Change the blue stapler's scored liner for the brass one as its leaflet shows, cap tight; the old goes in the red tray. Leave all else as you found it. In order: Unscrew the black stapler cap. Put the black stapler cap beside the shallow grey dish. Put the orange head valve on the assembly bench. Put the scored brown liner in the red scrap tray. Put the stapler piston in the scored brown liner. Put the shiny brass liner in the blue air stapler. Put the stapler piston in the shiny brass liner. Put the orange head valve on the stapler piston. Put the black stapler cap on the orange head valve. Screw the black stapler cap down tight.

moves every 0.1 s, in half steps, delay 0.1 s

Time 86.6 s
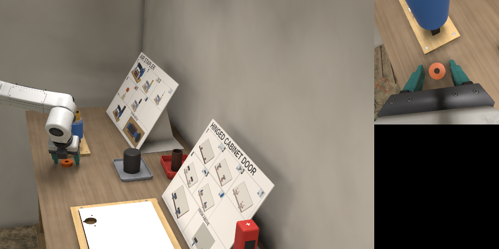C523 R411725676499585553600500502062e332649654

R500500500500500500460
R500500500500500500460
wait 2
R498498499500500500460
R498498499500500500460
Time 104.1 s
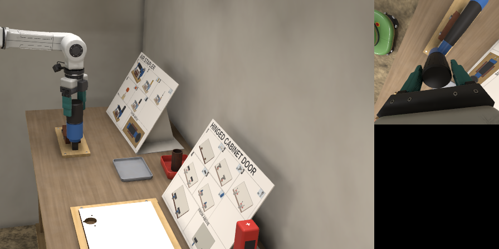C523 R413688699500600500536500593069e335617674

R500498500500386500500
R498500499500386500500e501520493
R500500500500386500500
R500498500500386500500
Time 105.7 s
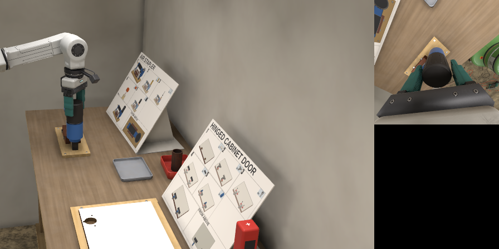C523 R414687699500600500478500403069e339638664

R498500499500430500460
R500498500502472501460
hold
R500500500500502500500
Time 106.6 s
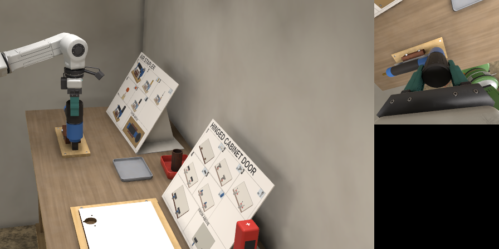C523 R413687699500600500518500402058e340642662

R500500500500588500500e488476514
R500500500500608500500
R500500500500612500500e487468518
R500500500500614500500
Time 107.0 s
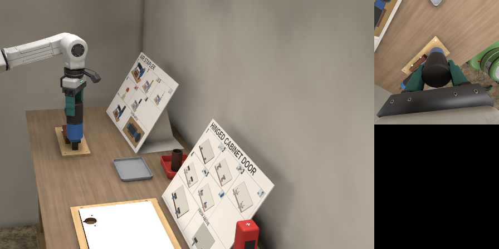C523 R413687699500600500467500405058e339638664

R500500500500614500500e490468518
R500500500500614500500
R500500500500614500500
R500500500500614500500e495470515
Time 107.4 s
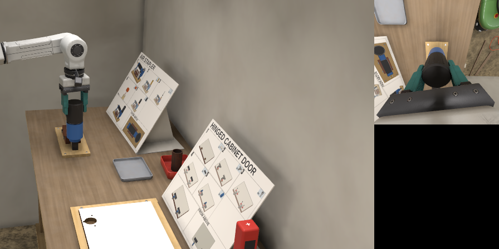C523 R413688699500600500409500459058e337632668

R500500500500614500500
R500500500500614500500
R500500500500614500500e498474511
R500500500500614500500
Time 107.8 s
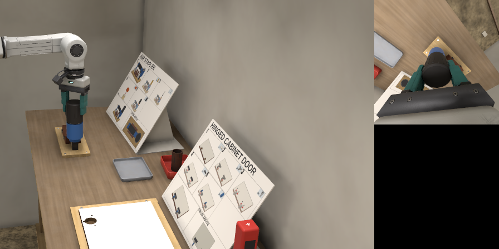C523 R413688699500600500412500548057e336625671

R500500500500614500500
R500500500500614500500e499474510
R500500500500614500500
R500500500500612500500
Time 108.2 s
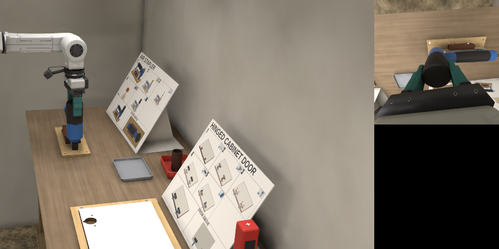C523 R413688699500600500476500597057e336620673

R500500500500612500500e501478508
R500500500500614500500
R500500500500614500500
R500500500500614500500
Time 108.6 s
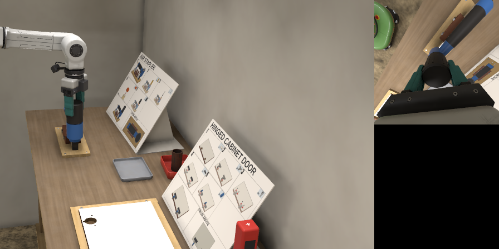C523 R413688699500600500554500584057e336616674

R500500500500614500500e502480507
R500500500500614500500
R500500500500606500500
R500498500500568500500
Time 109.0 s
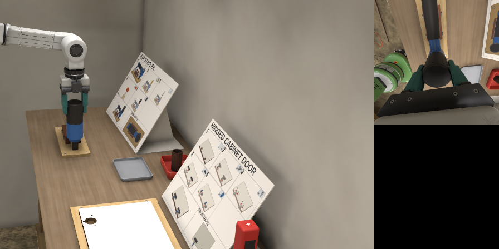C523 R413688699500600500596500528057e336613675

R500498500500528500500
hold
hold
R500498500500498500511
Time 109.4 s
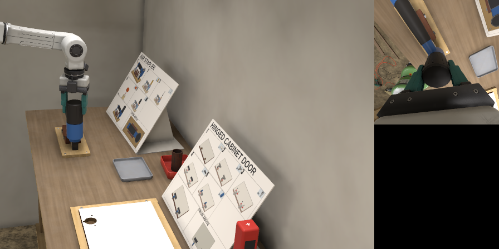C523 R413688699500600500600500497057e336612676

hold
R500498500500500500500
hold
hold
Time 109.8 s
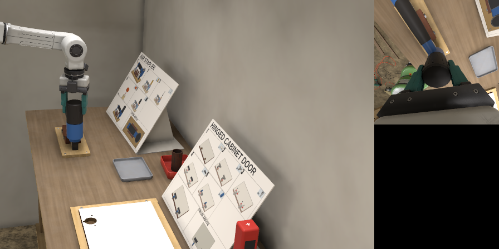C523 R414688699500600500600500497061e336612676

hold
R498500499500492500500
R498500499500454500500e498500499
R500500500500414500500
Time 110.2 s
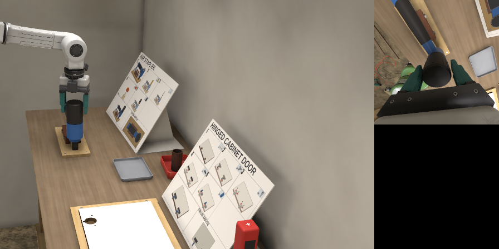C523 R413688699500600500600500499068e336612676

R500500500500392500500
R500500500500386500500e498516496
R500500500500386500500
R500500500500386500500
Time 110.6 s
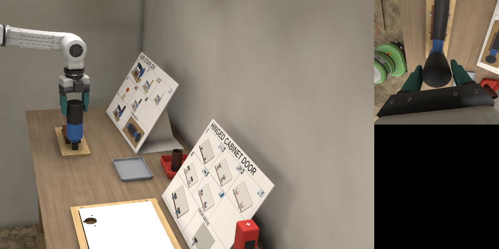C523 R413688699500600500577500564068e336615675

R500500500500386500500e500516494
R500498497500386500500
R500498500502386501500
R500500500500386500500
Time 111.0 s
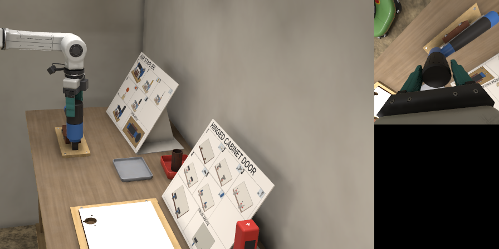C523 R413688699500600500505500600068e335619673

R500500500500388500500e502522491
R498500499500388500500
R501500498500386500500e504518493
R500500500500386500500
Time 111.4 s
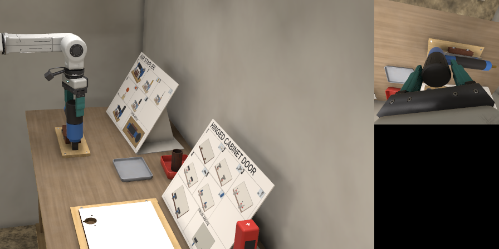C523 R413688699500600500424500565068e336625671

R500498500500386500500
R500500500500386500500e505526488
R500500500500386500500
R498500499500386500500
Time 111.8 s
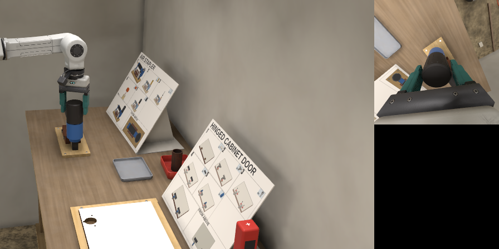C523 R413688699500600500401500488068e337630668

R501500498500388500500e506526487
R501500498500388500500
R500498500500386500500
R500498500500386500500e509528484
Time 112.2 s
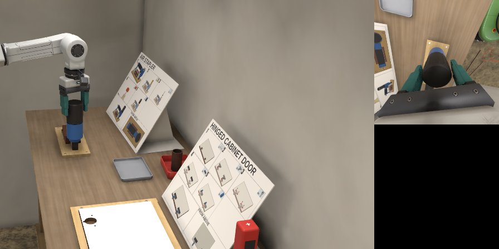C523 R413688699500600500433500426068e338635666

R500500500500386500500
R500500500500394500460e510526485
R500500500500432500460
R500498500502474501460
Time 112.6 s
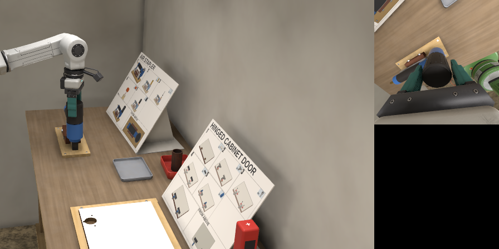C523 R414688699500600499507499400068e340641663

hold
hold
R498500499500500500460
R498500499500500500490
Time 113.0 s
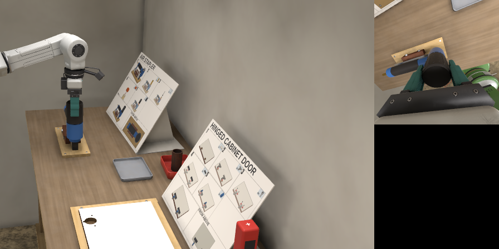C523 R414688699500600500518500402058e340641662

R498500499500500500490
R498500499500508500490
R498500499500546500500
R498500499500588500500e488476514
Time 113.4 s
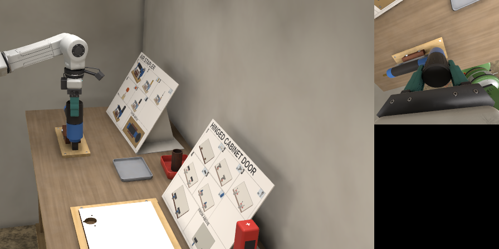C523 R414688699500600500513500401058e340641662

R498500499500610500500
R498500499500614500500e487468518
R498500499500614500500
R498500499500614500500e490468518
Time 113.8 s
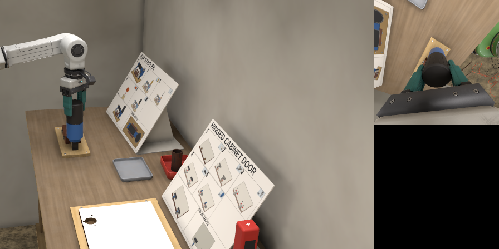C523 R414688699500600500441500419058e338636665

R498500499500614500500
R500500500500614500500
R500500500500616500500e495470515
R500500500500614500500
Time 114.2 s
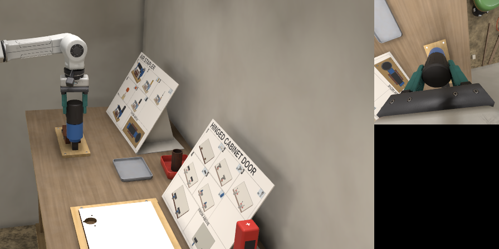C523 R414688699500600500401500488058e336630668

R499500502500614500500
R500500500500614500500e498472511
R500500500500614500500
R500500500500614500500
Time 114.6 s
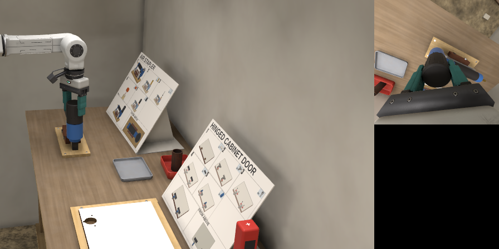C523 R413688699500600500431500573058e336623672

R500500500500614500500e499476510
R500500500500614500500
R500500500500614500500
R500500500500614500500e501478508
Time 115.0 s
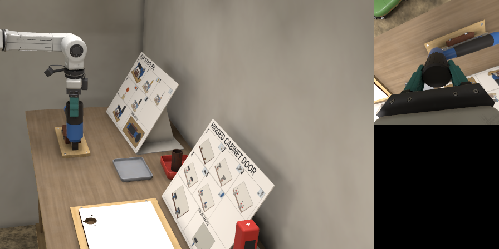C523 R413688699500600500496500600058e336620673

R500500500500614500500
R500500500500614500500
R500500500500614500500e500482506
R500500500500614500500
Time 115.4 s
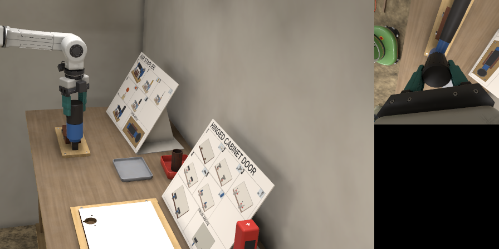C523 R413688699500600500577500563058e336615675

R500500500500612500500
R500500500500606500500e502484504
R500500500500568500500
R500500500500528500500
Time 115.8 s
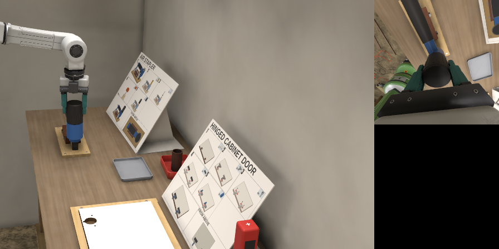C523 R413688699500600500600500503058e336612676

hold
hold
R500500500500498500511
hold
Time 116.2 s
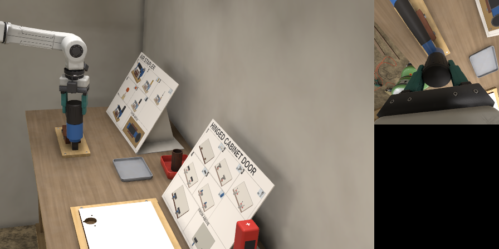C523 R413688699500600500600500497058e336612676

hold
hold
hold
hold
R500500497500494500500
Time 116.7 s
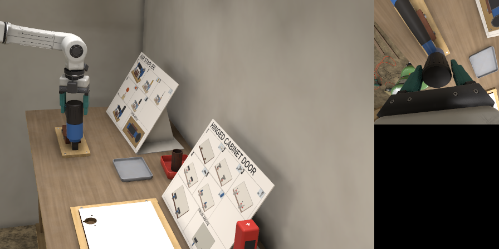C523 R413688699500600500600500498069e336612676

R500500497500456500500
R500498500500412500500e497508497
R499498502500390500500
R499498502500388500500
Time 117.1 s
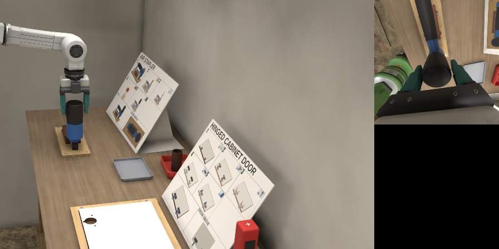C523 R414688699500600500592500538069e336613675

R500500500500386500500e497516495
R501500498500386500500
R500500500500386500500
R500500500500386500500e501518493
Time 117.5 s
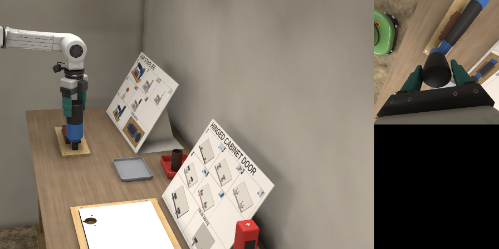C523 R414688699500600500526500597069e335618674

R498500499500386500500
R500498500500386500500
R501500498500388500500e501520493
R500500500499388502500
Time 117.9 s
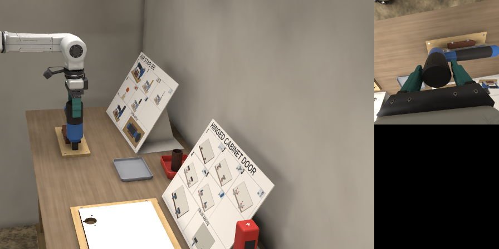C523 R413688699501600500456500590069e335621672

R500500500500386500500
R498500499500386500500e503524490
R498498499500386500500
R500498500500386500500
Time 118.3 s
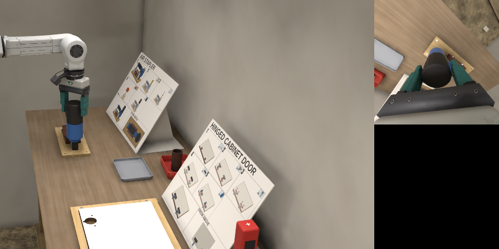C523 R413688699500600500404500529069e336626670

R501500498500386500500e506526490
R501500498500386500500
R500498500500386500500
R500500500500388500500e507526485
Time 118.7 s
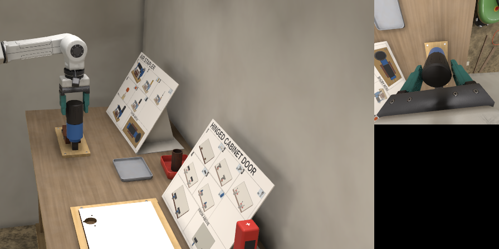C523 R413688699500600500414500449069e337631668

R500500500500388500500
R500500500500386500500e509526487
R500500497500386500500
R500500500500394500460
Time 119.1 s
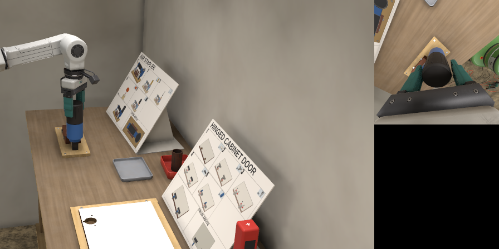C523 R413688699500600500478500402069e338637665

R500500500500432500460
R500500500500474500460
hold
hold
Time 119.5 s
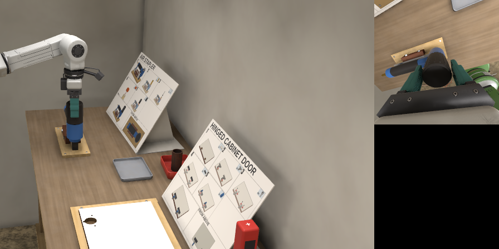C523 R413688699500600500518500402061e340642662

R498500499500500500460
R500500500500500500490
R500500500500500500490
R500500500500508500490e498492506
R500500500500542500500e492482512
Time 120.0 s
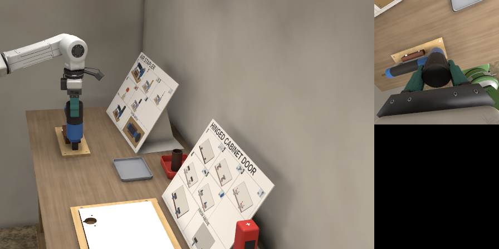C523 R414688699500600500517500401058e340641662

R500500500500582500500
R500500500500602500500
R500500500500606500500e491470516
R500500500500606500500
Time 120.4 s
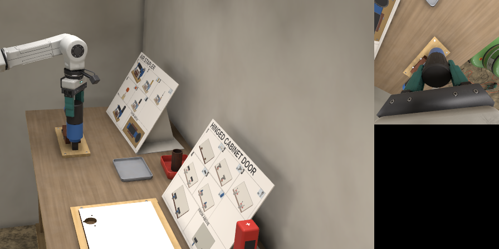C523 R414688699500600500453500412058e338636665

R500500500500606500500
R500500500500606500500e493470515
R500500500500606500500
R500500500500606500500
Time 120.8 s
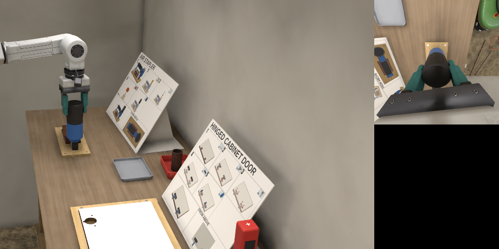C523 R413688699500600499408500460058e337632668

R500500500501608498500e494474513
R500500500501608498500
R500500500501606498500
R500500500501606498500e497476510
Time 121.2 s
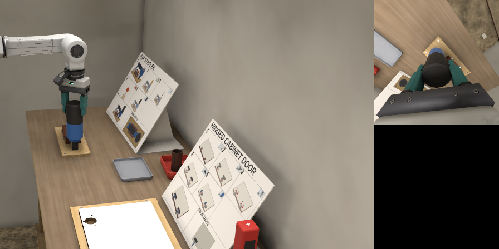C523 R413688699500600500406500535058e336626670

R500500500501606498500
R500500500500606500500
R500500500500606500500
R500500500500606500500e496478507
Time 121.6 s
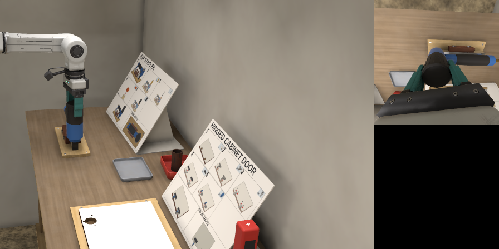C523 R413688699500600500466500594058e336621673

R500500500500606500500
R500500500500608500500
R500500500500604500500e498480506
R500500500500590500500
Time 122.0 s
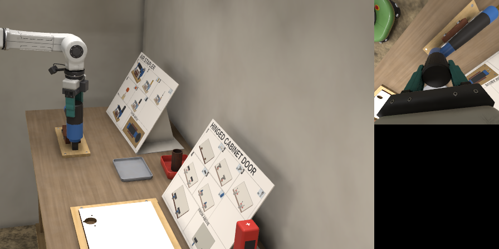C523 R413688699500600500540500592058e336617674

R500500500500572500500
R500498500500556500500
R500498500500544500500
R500498500500536500500
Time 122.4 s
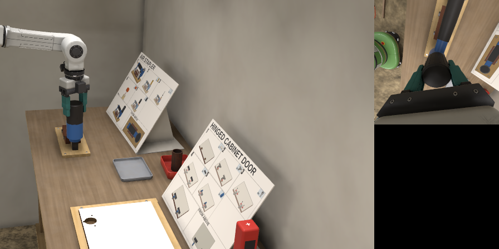C523 R413689699500600500573500568058e336615675

R500498500500530500500
R500498500500520500500
hold
hold
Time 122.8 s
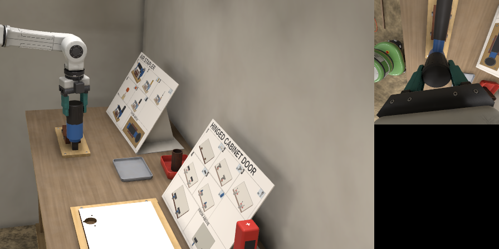C523 R413688699500600500581500559057e336615675

R500498500500506500521
hold
hold
hold
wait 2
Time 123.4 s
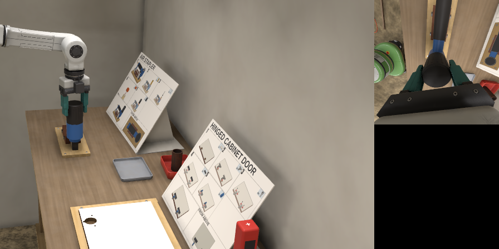C523 R414688699500600500581500558066e336615675

hold
hold
R498496499500500500516
R498478499e496484505
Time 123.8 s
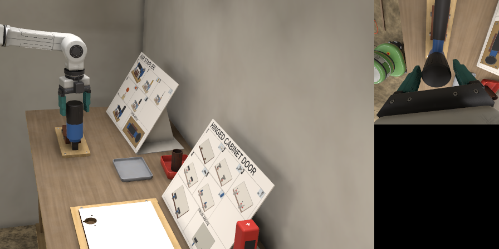C523 R414688699500600500582500557078e336615675

R500454500500498500500e496472507
R500432500500496500500e491462508
R498418496503496497500e483458507
R494414489512496492500e465458501
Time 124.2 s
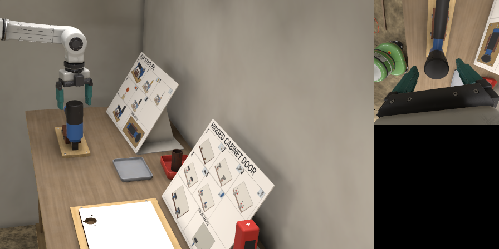C523 R413678699500600501581499558094e334607676

R490420481525496487500e449456495
R488436477531498482500e440470487
R485454474534500482500e436484482
R485470474534500482500e440490480
